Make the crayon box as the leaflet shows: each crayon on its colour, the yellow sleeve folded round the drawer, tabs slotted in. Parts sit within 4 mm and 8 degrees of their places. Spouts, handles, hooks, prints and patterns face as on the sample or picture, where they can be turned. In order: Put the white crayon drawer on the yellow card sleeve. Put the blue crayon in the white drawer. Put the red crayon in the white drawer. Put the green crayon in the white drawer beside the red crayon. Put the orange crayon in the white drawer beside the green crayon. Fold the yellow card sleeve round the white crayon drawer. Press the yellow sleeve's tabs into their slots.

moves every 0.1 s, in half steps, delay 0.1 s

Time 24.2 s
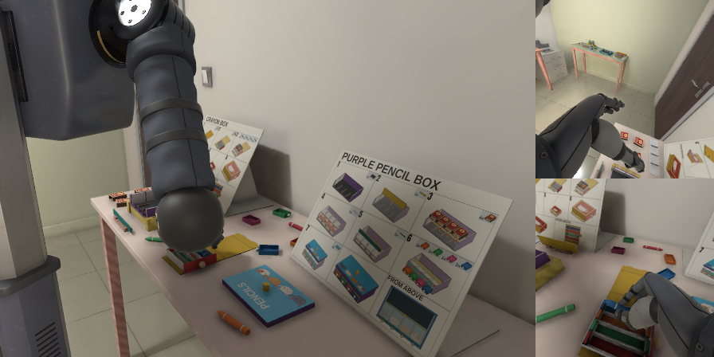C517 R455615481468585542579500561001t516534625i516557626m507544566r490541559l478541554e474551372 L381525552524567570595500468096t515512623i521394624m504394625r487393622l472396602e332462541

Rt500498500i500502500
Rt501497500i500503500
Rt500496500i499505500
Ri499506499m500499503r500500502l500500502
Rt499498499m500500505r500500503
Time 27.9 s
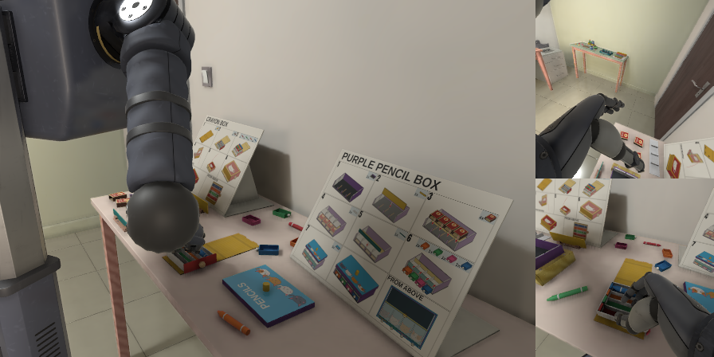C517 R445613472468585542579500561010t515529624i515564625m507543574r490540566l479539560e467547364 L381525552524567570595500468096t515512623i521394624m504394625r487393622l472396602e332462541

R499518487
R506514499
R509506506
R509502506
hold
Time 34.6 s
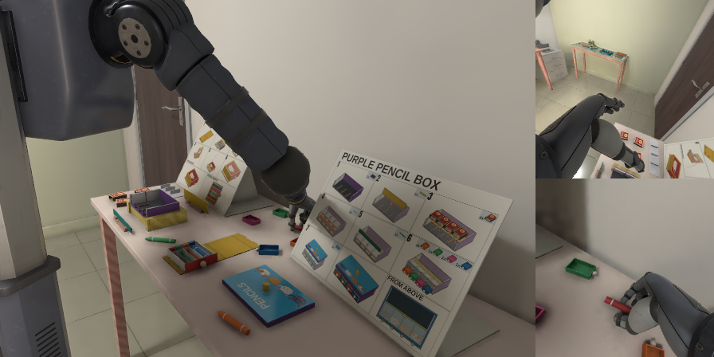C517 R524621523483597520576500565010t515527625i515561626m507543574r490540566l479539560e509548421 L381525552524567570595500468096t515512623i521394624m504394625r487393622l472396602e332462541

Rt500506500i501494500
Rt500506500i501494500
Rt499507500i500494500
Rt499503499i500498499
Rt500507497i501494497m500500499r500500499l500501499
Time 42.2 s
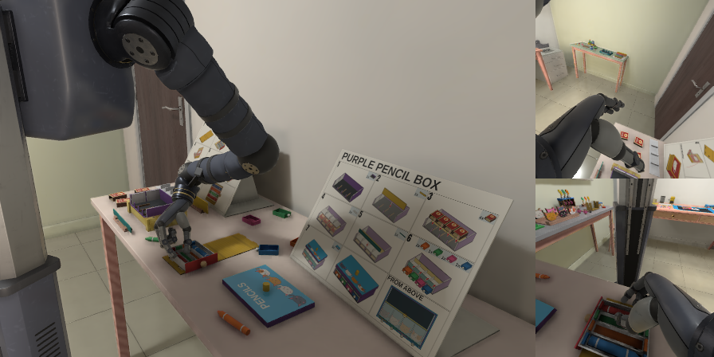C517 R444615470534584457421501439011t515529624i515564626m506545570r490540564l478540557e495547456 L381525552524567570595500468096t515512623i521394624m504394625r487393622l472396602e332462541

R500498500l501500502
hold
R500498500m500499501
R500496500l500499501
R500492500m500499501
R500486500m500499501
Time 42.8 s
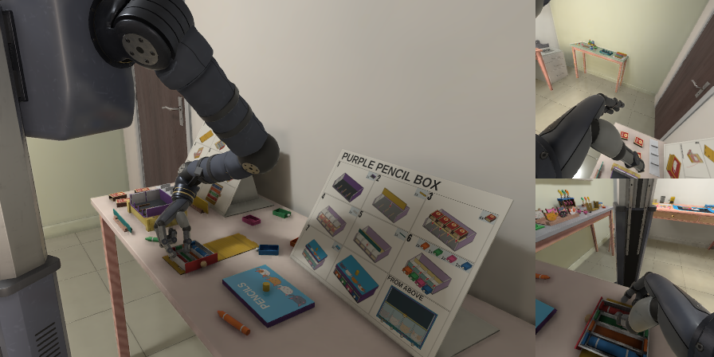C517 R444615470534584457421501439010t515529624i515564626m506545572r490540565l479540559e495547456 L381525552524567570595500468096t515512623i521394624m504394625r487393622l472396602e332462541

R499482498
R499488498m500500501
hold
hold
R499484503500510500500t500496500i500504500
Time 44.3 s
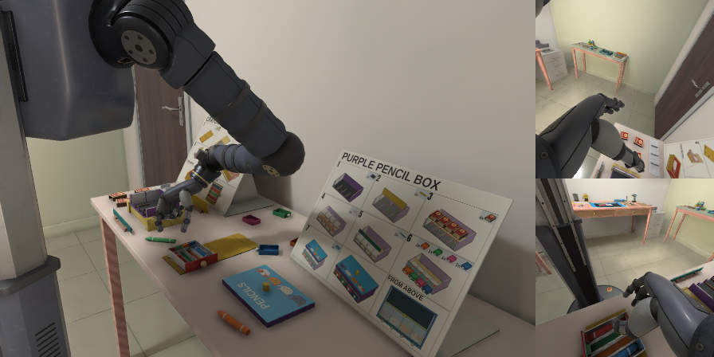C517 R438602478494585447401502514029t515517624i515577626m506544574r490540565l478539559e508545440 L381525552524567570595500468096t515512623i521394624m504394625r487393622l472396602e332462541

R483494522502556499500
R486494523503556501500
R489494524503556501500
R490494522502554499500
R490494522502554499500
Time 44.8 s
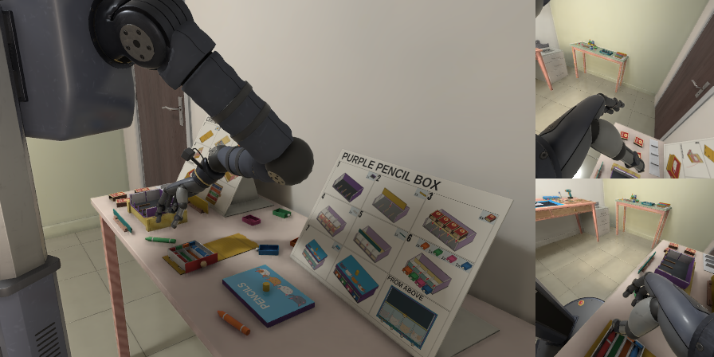C517 R433600485469585458422502563029t515517624i515577626m506544574r490540565l478539559e511545427 L381525552524567570595500468096t515512623i521394624m504394625r487393622l472396602e332462541

R490496522502556499500
R491496524502558499500
R491496524503556501500
R490500525503556501500
R485506526502556499500
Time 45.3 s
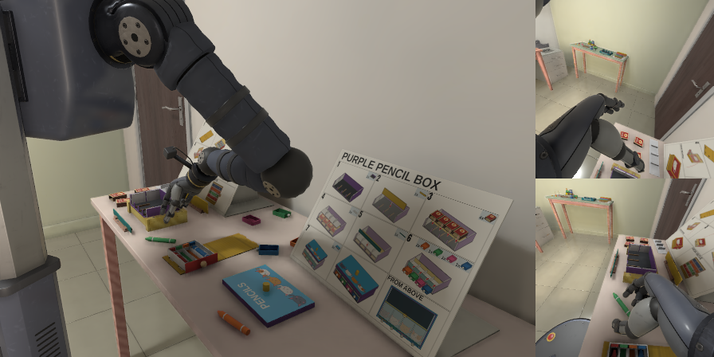C517 R430599493453586481464501593029t515517624i515577626m506544574r490540565l478539559e508548415 L381525552524567570595500468096t515512623i521394624m504394625r487393622l472396602e332462541

R483516525501556497500
R485532521501550497500
R490546514502544499500
R494542506500530500500
R497528499499514498500
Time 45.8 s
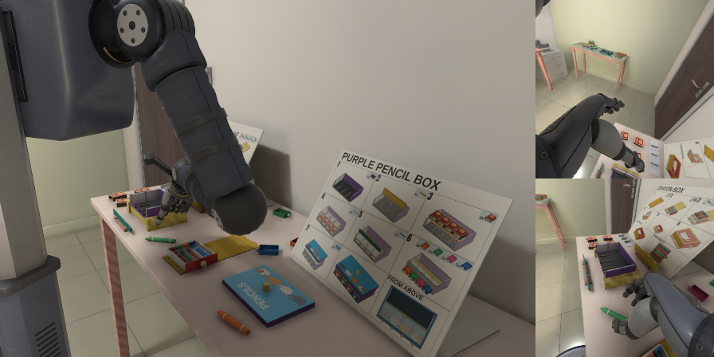C517 R427605500450586506512500599029t515517624i515577626m506544574r490540565l478539559e486560402 L381525552524567570595500468096t515512623i521394624m504394625r487393622l472396602e332462541

R502514499
R500506500
hold
R500500500500502500500
hold
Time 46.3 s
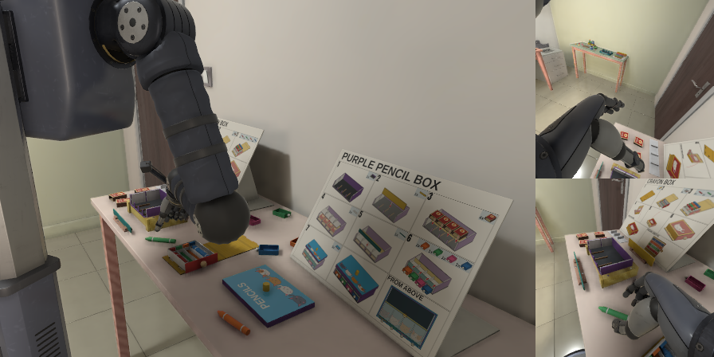C517 R426609500451587509518500598029t515517624i515577626m506544574r490540565l478539559e481562399 L381525553524567570595500468096t515512623i521394624m504394625r487393622l472396602e332462541

R499500498500500500500
R500504500t500505500i500496500
R498518501t500506500i500495500
R498534501i500495500
R498542501t500504500i500495500
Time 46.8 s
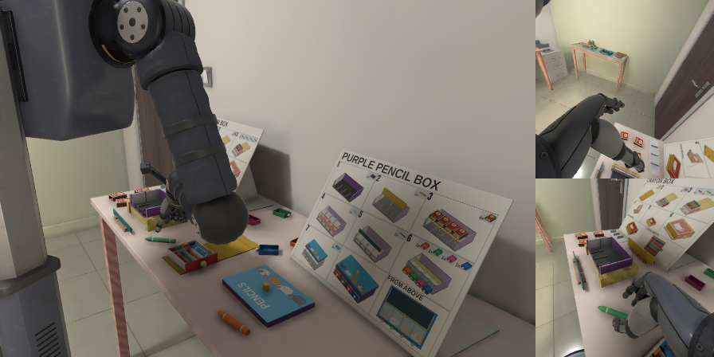C517 R426610500451587509519500598025t515519624i515575626m506544574r490540565l478539559e481562399 L381525552524567570595500468096t515512623i521394624m504394625r487393622l472396602e332462541

R500542500t500504500i500494500
R500536500t500504500i500494500
R500528500t500504500i500494500
R500514500t500504500i500494500
R500504500t500504500i500494500
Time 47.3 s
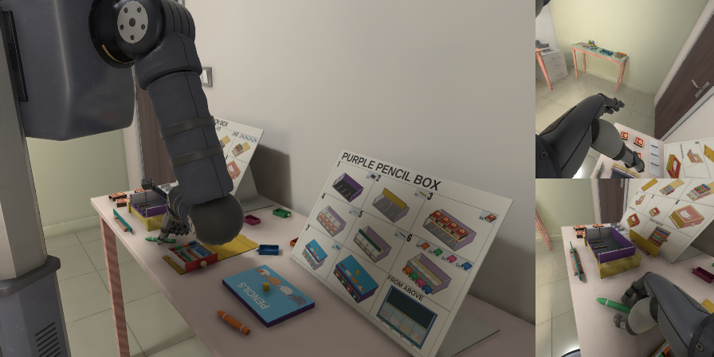C517 R426621500451587509518500598014t515526624i516566626m506544574r490540565l478539559e479563400 L381525552524567570595500468096t515512623i521394624m504394625r487393622l472396602e332462541

Rt499505500i500494500
Rt499505500i500494500
Rt499506500i501494500
Rt499506500i501493500
Rt499507499i501494499
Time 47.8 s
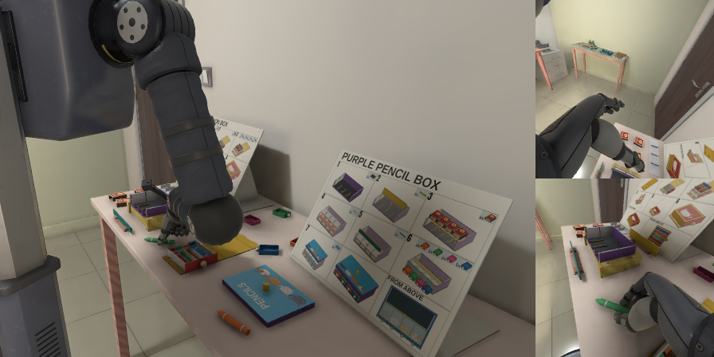C517 R426621500451587509518500598005t516530625i516557626m506544574r490540565l478539559e479563400 L381525552524567570595500468096t515512623i521394624m504394625r487393622l472396602e332462541

Rt499505499i501496499
Rt499509497i501493497m500500499r500501499l501500499
Rt500513496i502488496m500500497r500500497l501500497
Rt500514495i502488495
Ri502488495m500500497r500500497l501500497
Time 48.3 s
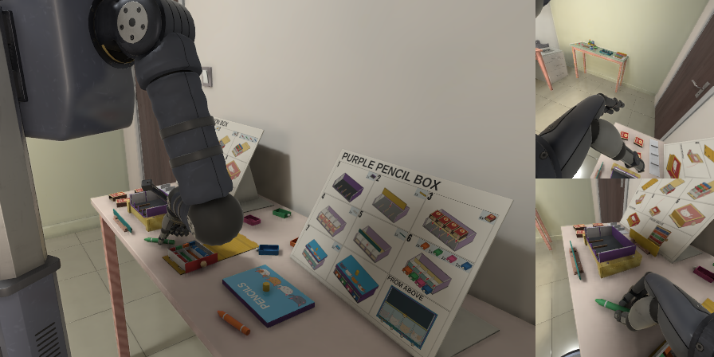C517 R426621500451587509518500598001t517532625i517554626m506544572r490540564l479539557e479563400 L381525552524567570595500468096t515512623i521394624m504394625r487393622l472396602e332462541

R502500499m500500497r500500497 L500502500t500496501i500504501m500504500r500504500l500503502
R502488499m500500497l501501498 L501512497495496496500t500489501i500512501m500512500r500512500l500509505e504494500
R500472500t500511497i502489496m500500497r500500497l500500498 L503526493488492491500t500489501i500513501m500512500r500512500e506490499
R500448500t500507499i501493498m500500497l500500498 L506540487481488484500t500487500i500511500m500512500r500512500l501509504e503506501
R500432500t500506499i500494498m500500497r500501498l500501498e519492500 L509552480476482477500t500489500i500511500m500512500r500512500l501510503
R500434500r500502500l500501499e518494503 L509564473470476474500t500488500i500511500m500512500r500512500l500510502
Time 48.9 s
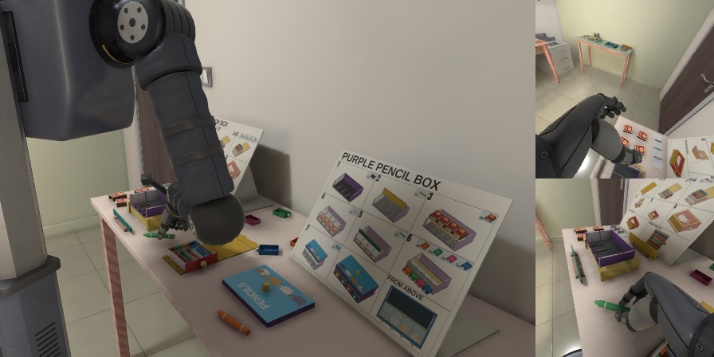C517 R426615500451587509519500598001t516533625i517555626m506544567r490540559l479540554e479562399 L382531551525571566596491473076t515499624i521409626m504407625r488407622l472405607e333461541

R500448500t501506498m500501500l500501500 L509570469466470472500t500488500i500511500m500512500r500512500l500507501
R500472500m500500501l500500501 L510568468466464472500t500490500i500503500m500501500r500505500l500505500
L511562465467460473500t500499500i500502500m500502500r500502500
L510554463468460475500t500498500i500504500m500502500r500502500l500504500
R500500500 L513550464469458477500t501485498i500511499m500507499r500502500
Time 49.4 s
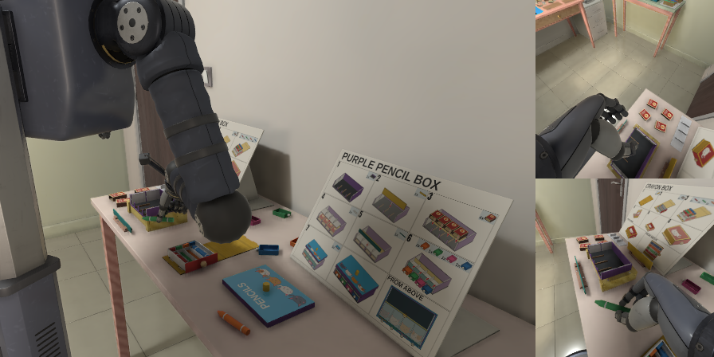C517 R426604500451587509519500598002t515532625i516555626m506544566r490541559l479541553e482562400 L385549542527582551593463510049t515484624i521420626m504419625r488420622l473418609e330474544

L514544465471456480500t500497500i500502500m500501500
L514540465471454480500t500503500i500497500m500501500
R500500500 L517536463472454482500i500495500m500499500
L520532464472454482500
L524528466473454484500
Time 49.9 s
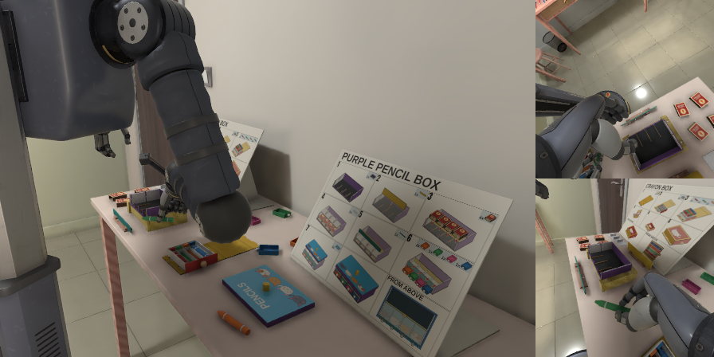C517 R426604500451587509518500598002t515532625i516555626m506544566r490541559l479540554e482562400 L388561531524589539570456557044t515482624i521423625m504423625r488422622l473420609e326484543

L527524467472452485500
L528522466473452486500
L530520469473452486500
L531514474472452489500
L532510475472452489500
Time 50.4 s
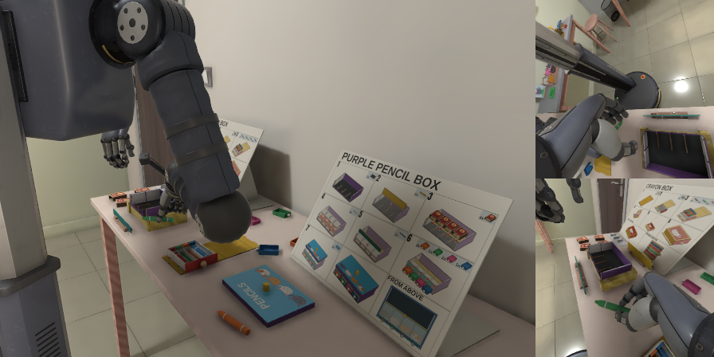C517 R426604500451587509518500598002t515532625i516555626m506544566r490541559l479540554e482562400 L395568523522594527534467588046t515484624i521423625m504423625r488422622l473420609e322493542

L534508479472452489500
L533508482471452492500
L534506486471452492500
L536502489470452493500
Rt502507498i501494498 L535500495471452495500
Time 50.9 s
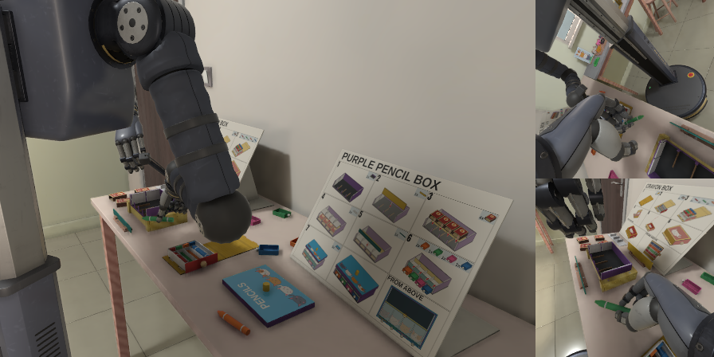C517 R426604500451587509518500598002t515532625i516555626m506544566r490541559l479540554e482562400 L404571516521597511487492599046t515484624i521423625m504423625r488422622l473420609e319500540

L534500498471452495500e490514492
L534500502471452495500
L534500505469452496500
L532498510469452496500
L527498514472456496500
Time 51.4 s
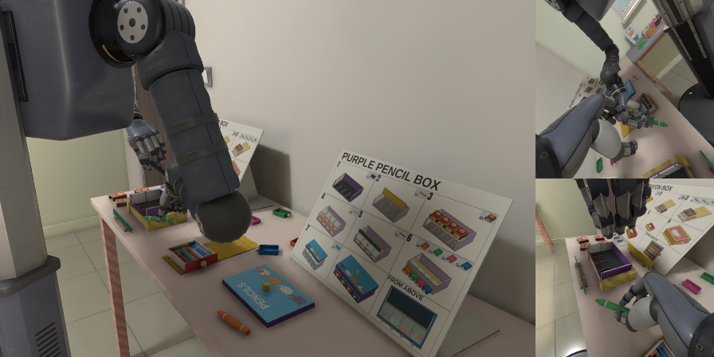C517 R426604500451587509518500598002t517533624i516555626m506544566r490541559l479540554e482561400 L415571515525596492441522578046t515484624i521423625m504423625r488422622l473420609e316505537

L515498509483472499500
L506500501
hold
hold
L511500510487480498500
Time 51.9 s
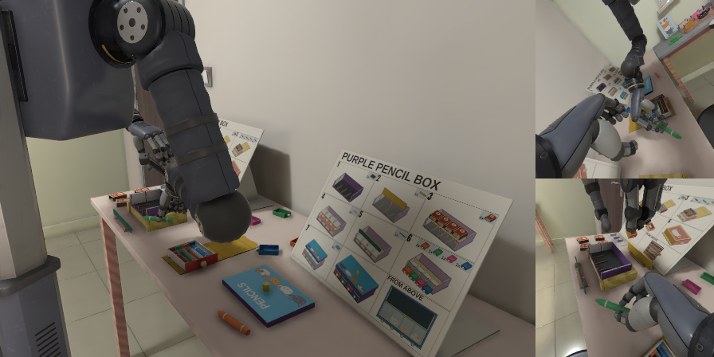C517 R426604500451587509518500598002t517533624i516555626m506544566r490541559l479540554e482561400 L419570517529594484426532559046t515484624i521423625m504423625r488422622l473420609e315508536

L520500521472460496500
L522500528467454497500
L520502532467452497500
L517502534467452497500
L514504538467452497500
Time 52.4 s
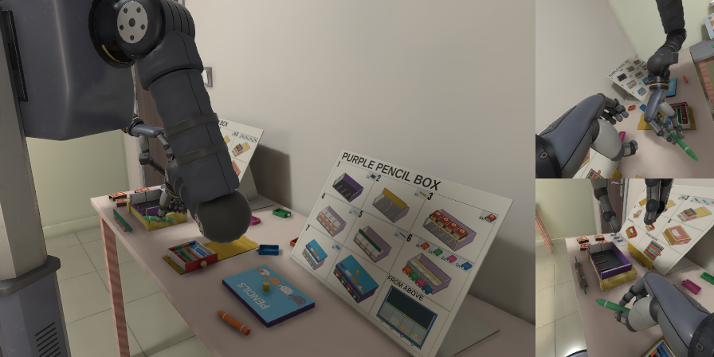C517 R426604500451587509518500598002t517533624i516555626m506544566r490541559l479540554e482561400 L424570522538589474413544524046t515484624i521423625m504423625r488422622l473420609e312512533

L509506541467454497500
L505510542467454497500
Rt500506499i501493498 L501512547470452497500
L497514549470452497500
L490516549469452496500
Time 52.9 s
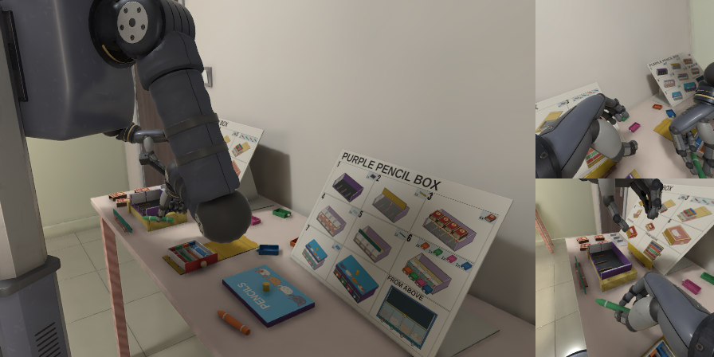C517 R426604500451587509518500598002t517533624i516555626m506544566r490541559l479540554e482561400 L426572532552580468414546476046t515484624i521423625m504423625r488422622l473420609e308518528

L486518549468452494500
L480522550469452496500
L477524550469452496500
L471526549471452495500
L465530546472452494500
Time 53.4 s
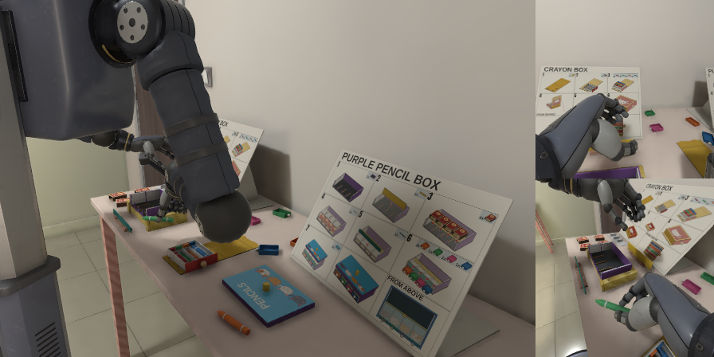C517 R426604500451587509518500598002t516532625i516555626m506544566r490541559l479540554e482561400 L423576546568568474438534429046t515484624i521423625m504423625r488422622l473420609e304526520

L459532544474450495500
L454534543474448495500e488530458
L449536539475448494500
L444536535476450496500
L448534526481458496500
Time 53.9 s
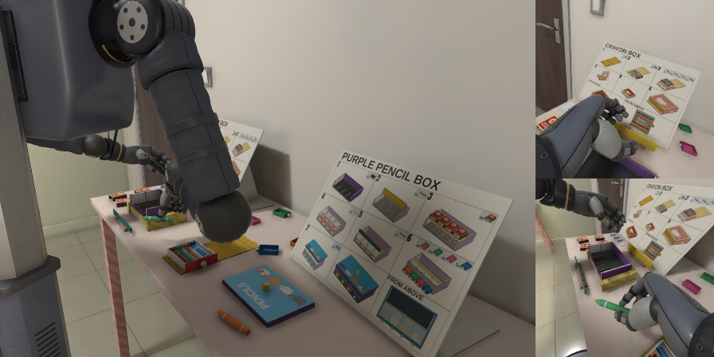C517 R426604500451587509518500598002t516532625i516555626m506544566r490541559l479540554e482561400 L411585560581559495486511402046t515484624i521423625m504423625r488422622l473420609e300535508

L457526518486468497500
L475514509493482500500
hold
L503500501
L503500501500500500500
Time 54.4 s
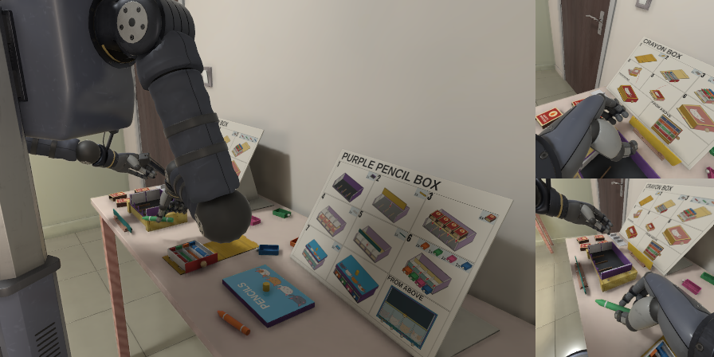C517 R426604500451587509518500598002t516532625i516555626m506544566r490541559l479540554e482561400 L402591565581557508510500401046t515484624i521423625m504423625r488422622l473420609e298539501

hold
hold
B499500496
B498500484
B496500466
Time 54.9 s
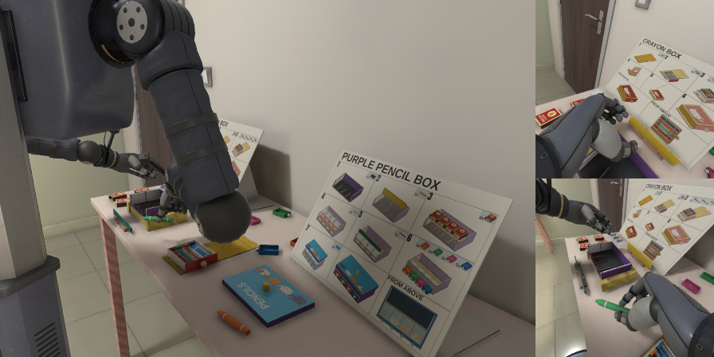C517 R427604500451587509519500598002t516532625i516555626m506544566r490541559l479540554e482561399 L403591565582557508510500400046t515484624i521423625m504423625r488422622l473420609e299539501

L503500498 B494500450
R503500498 B492500439
L503498498 B491501434
B491501434
B492500441
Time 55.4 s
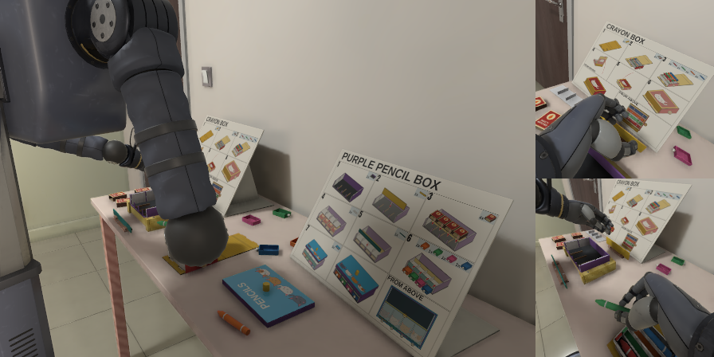C517 R440604488454587520539500592002t516532625i516555626m506544566r490541559l479540554e474561380 L430591557581557491489500401046t515484624i521423625m504423625r488422622l473420609e313539515

B494500452
L498502501 B496500466
B498500483
R498500501 L497500502 B493500499
B481500509
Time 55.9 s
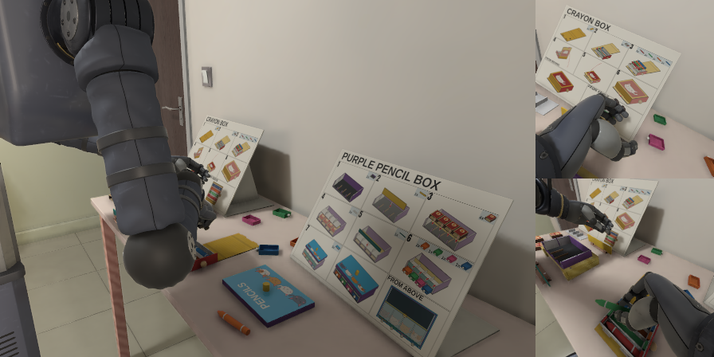C517 R447604479457587526551500586002t516532625i516555626m506544566r490541559l479540554e464561366 L446591548579558480475500403046t515484624i521423625m504423625r488422622l473420609e327539524

R494498499 B465500515
B453499519
B448499521
B449499519
B457499516
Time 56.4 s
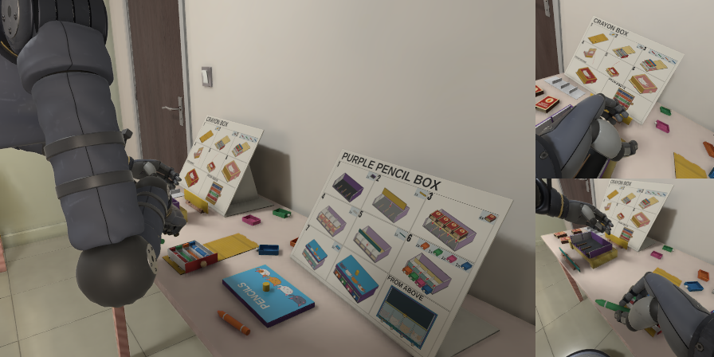C517 R429604468456587523546500589002t516532625i516555626m506544566r490541559l479540554e454561356 L425591537580557484481500402046t515484624i521423625m504423625r488422622l473420609e308539506

B471500511
B487500504
hold
hold
hold
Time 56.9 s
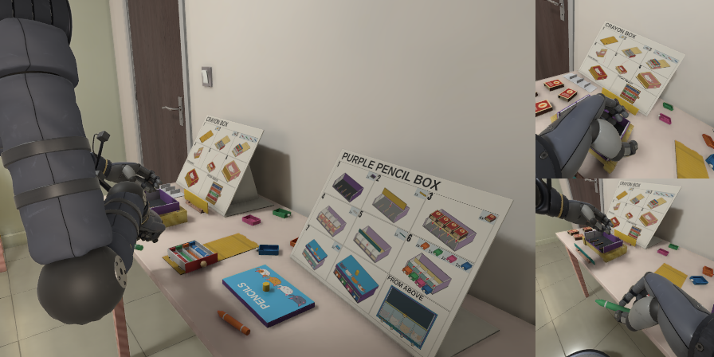C517 R419604460455587522543500590002t516532625i516555626m506544566r490541559l479540554e447561348 L412591529581557487484500401046t515484624i521423625m504423625r488422622l473420609e296539494

hold
hold
hold
hold
R520488506501508502500
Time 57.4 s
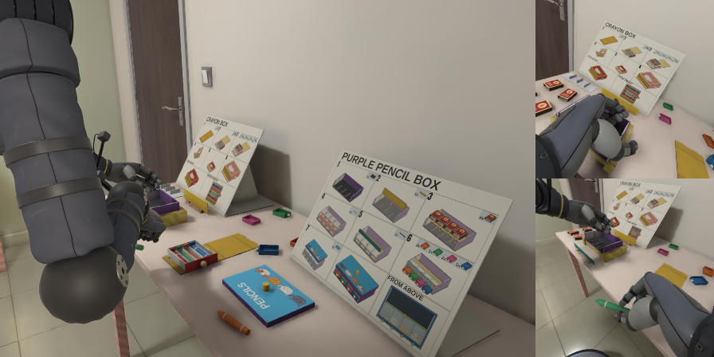C517 R419604460455587522543500590002t516532625i516555626m506544566r490541559l479540554e447561348 L412591529581557487484500401046t515484624i521423625m504423625r488422622l473420609e296539494

R544476510501516502500
R574474513497528499500
R600482518493540493500
R609500531486544485500
R599520542483540480500t501508498i501492497
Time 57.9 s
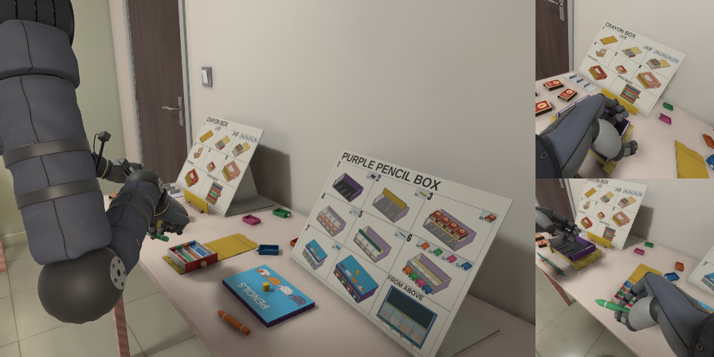C517 R438599464464589529564501577002t516532625i516555626m506544566r490541559l479540554e446562349 L412591529581557487484500401046t515484624i521423625m504423625r488422622l473420609e296539494

R568542540485528483500t501509498i501491497m500500499r499501499l500500499e480518562
R534556528490518487500t502510497i502490496m500500498r499501498l500501499e484512546
R512548516t502511497i502489496l500501498e484508524
R502530503498504497500t501512496i502488495m500501498r500501498e489504509
R500512500t501511497i502489496m500501498e495502503
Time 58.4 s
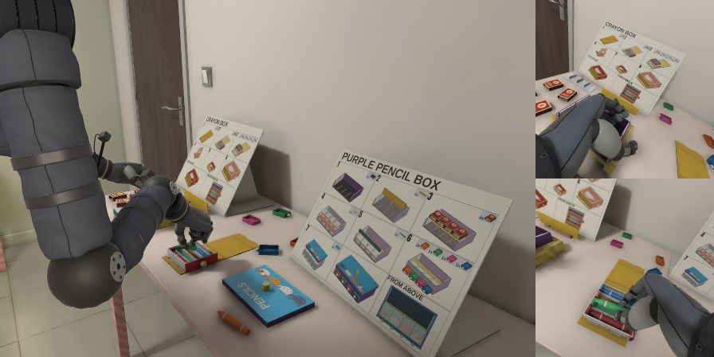C517 R451611471479594525578501563001t517533625i516554626m506544565r490542557l478541552e440566362 L412591529581557487484500401046t515484624i521423625m504423625r488422622l473420609e296539494

Rt500507498i501493498e498500501
Rt500506498i501494498m500499501r500499501l501500501
Rm500499502
R502502499m500499503r500499502l500499502
R502512503500498500500
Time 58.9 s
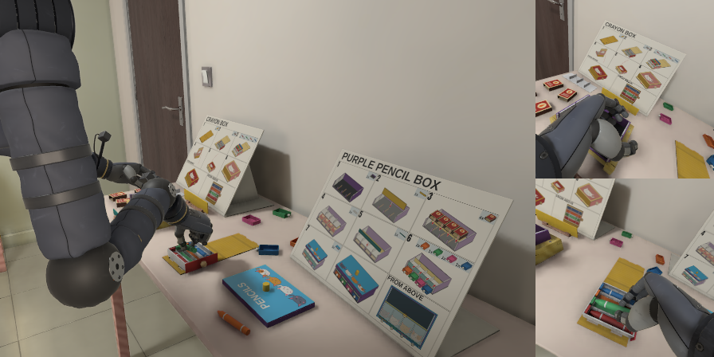C517 R451612471479595525578500563002t516532625i516554626m506544564r490542558l479541552e440567362 L412591529581557487484500401046t515484624i521423625m504423625r488422622l473420609e296539494

R504524507
R503524505500498500500
R501520502
hold
hold
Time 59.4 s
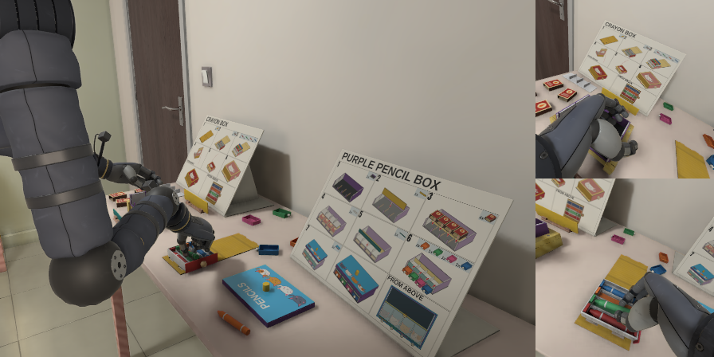C517 R452617472479595525577500564002t516532625i516554626m506544566r490542559l478541554e440567363 L412591529581557487484500401046t515484624i521423625m504423625r488422622l473420609e296539494

hold
Rt500503499i500497499
Rt499500500i500499500
Rt500499500i500501500
Rt500497500i500503500
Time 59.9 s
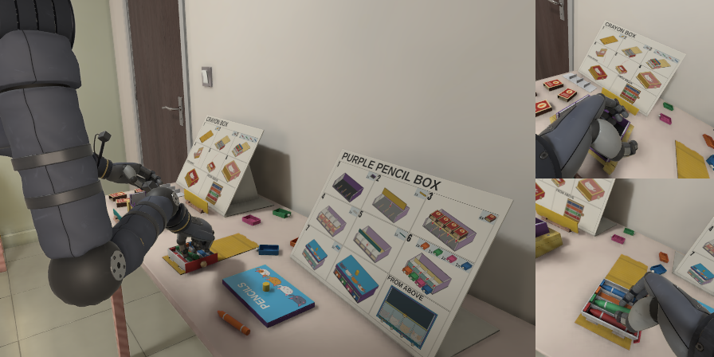C517 R451617472479595525577500564003t516531625i516555626m506544566r490542559l478541554e440567363 L412591529581557487484500401046t515484624i521423625m504423625r488422622l473420609e296539494

Rt501496500i500504500
Rt500495500i499509500m500500502r500500502l500500501
Rt499499500m500501503l500500503
Rt499501500m500501504
Rt499503500m500500502r500500502
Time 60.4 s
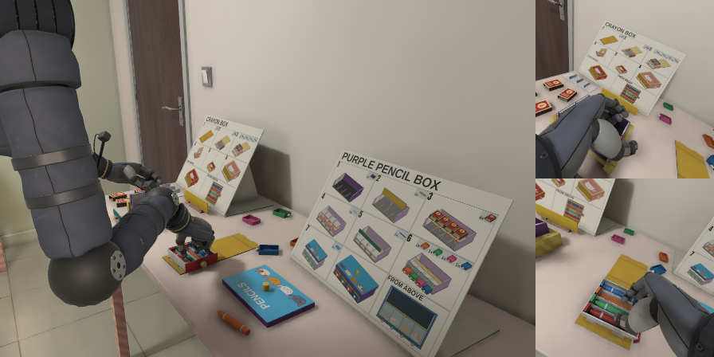C517 R451617472479595525577500564012t516527625i515564626m507545569r490542561l478540555e440567363 L412591529581557487484500401046t515484624i521423625m504423625r488422622l473420609e296539494

Rt499502500m500500502l500500502
Rm500500502r500500502
Rr500500502
Rm500500502r500500502l501500501
R500498500
R500496500r500499501
R500494500m500499501r500499501l500499501
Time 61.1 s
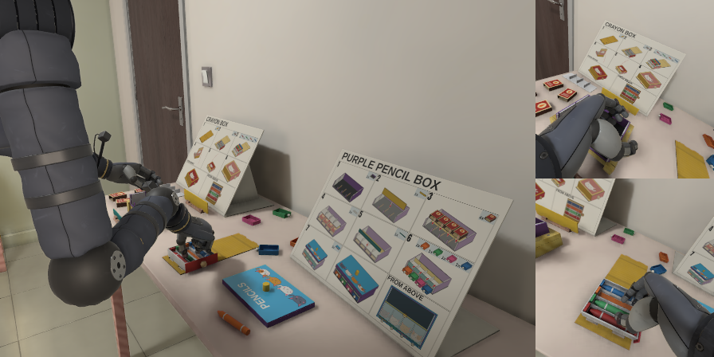C517 R451617472479595525577500564010t515529625i515565626m507545573r490542564l478540558e440567363 L412591529581557487484500401046t515484624i521423625m504423625r488422622l473420609e296539494

R500490500
R500484500r500499501
R500484500
Rl501500500
hold
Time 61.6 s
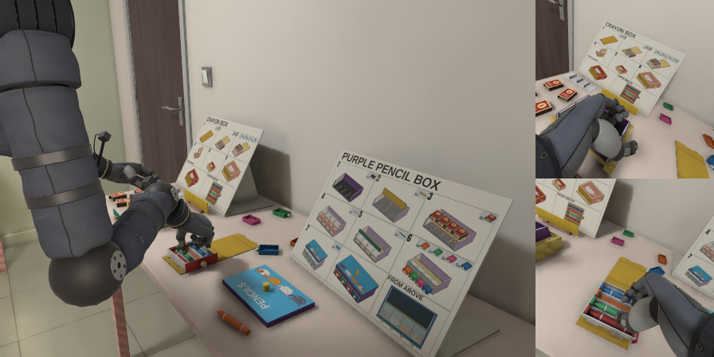C517 R451614472479595525577500564010t515529625i515565626m507544574r490540566l478539559e440567363 L412591529581557487484500401046t515484624i521423625m504423625r488422622l473420609e296539494

hold
R504480495t500492500i500507500
R511462488501502502500t500487500i500512500
R530454465503504505500
R546452438505504508500
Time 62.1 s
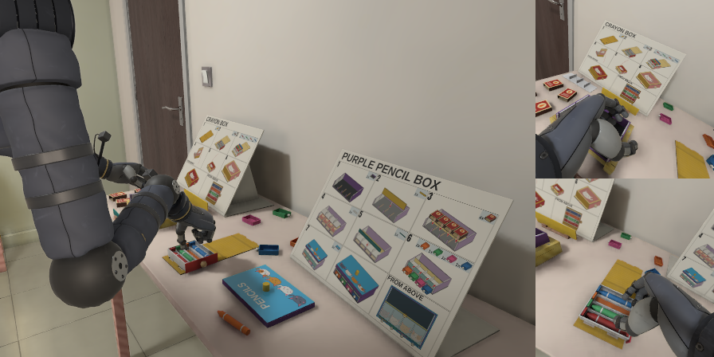C517 R453608470478594526578501563023t515520625i515574626m507544574r490540566l479539559e441566362 L412591529581557487484500401046t515484624i521423625m504423625r488422622l473420609e296539494

R553462411505504508500
R551474393506504506500e542450389
R547484386505502504500
R545488387
R546488389498496501500
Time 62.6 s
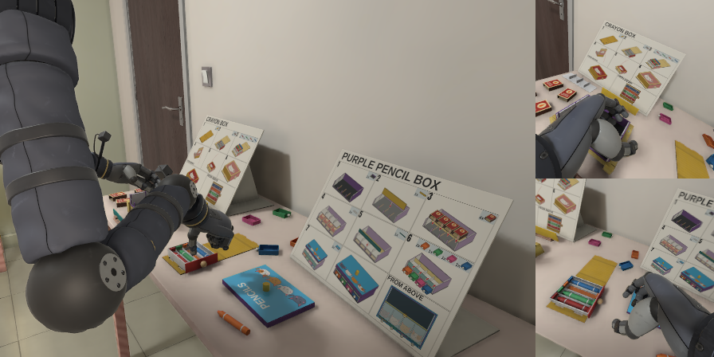C517 R467600444474592531580502561029t515516625i515577626m507544574r490540566l479539559e451555336 L413591529581557487484500401046t515484624i521423625m504423625r488422622l473420609e296539494

R553490392496494498500
R559498397492488491500
R556510408489480486500
R541534437489482486500
R523552465491488489500
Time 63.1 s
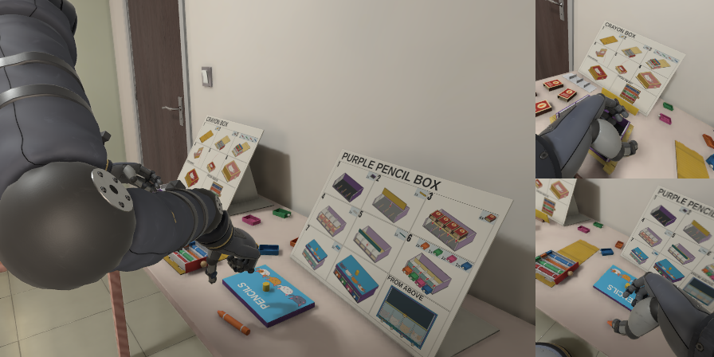C517 R481600416478595522572501569029t515516625i515577626m507544574r490540566l479539559e464528314 L412591529581557487484500401046t515484624i521423625m504423625r488422622l473420609e296539494

R508546486494492494500
R501528497
R500512500499500498500
R500504500
hold
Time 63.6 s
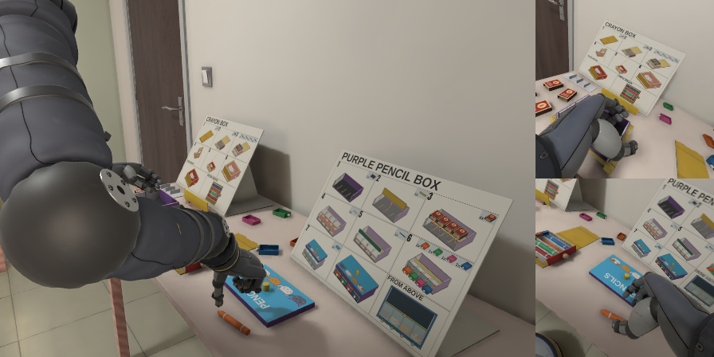C517 R483609413481597518569500572029t515516625i515577626m507544574r490540566l479539559e464528315 L412591529581557487484500401046t515484624i521423625m504423625r488422622l473420609e296539494

hold
R498516497t500505500i500494500
R494534494t500506500
R494544494t500506500i500493500
R496544498t500505500i500493500
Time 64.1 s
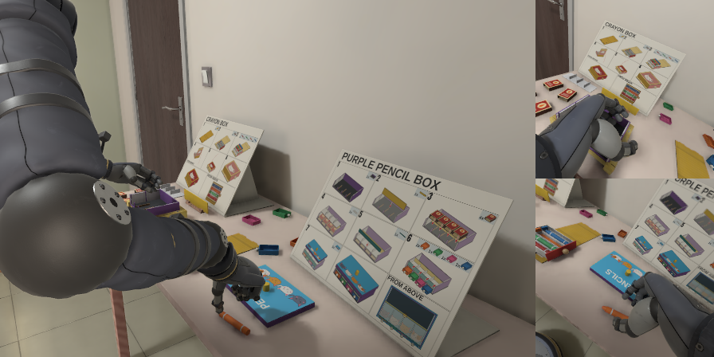C517 R482612413481597518569500572023t515520625i515572626m507544574r490540566l479539559e462530315 L412591529581557487484500401046t515484624i521423625m504423625r488422622l473420609e296539494

R499538498t500505500i500493500
R500528500t500505500i500493500
R500514500t500505500i500493500
Rt500505500i501493500
R499504498t500506500i501493500
